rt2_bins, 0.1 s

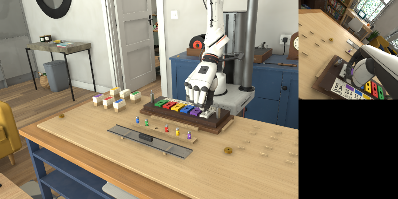R 502 181 910, 1 0 -100, 100 0 1, 0, tips 24 57 152, 27 72 154, 10 62 95, -14 59 85, -31 58 77. Base. Camera 1372 618 1358, -71 -60 -37, -62 78 -7

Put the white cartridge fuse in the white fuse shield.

0 128 128 129 128 128 128 255 128 128 128 128 128 128 128 128 126 128 128 127 128 128 127 128 128 128
